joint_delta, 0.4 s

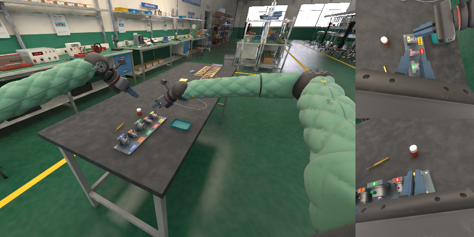R joints 102 55 -108 106 -107 30 26, 893 -212 103, 63 48 -61, 60 -80 0, 5. L joints 89 27 -76 94 90 -63 -1, 854 -103 206, 24 -59 -77, -93 -38 0, 22. Torso joints 513. Camera 146 -37 493, 78 -33 -53, -39 -92 0

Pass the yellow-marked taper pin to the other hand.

R502498490500492492509495 L501500500500501499500500 T499
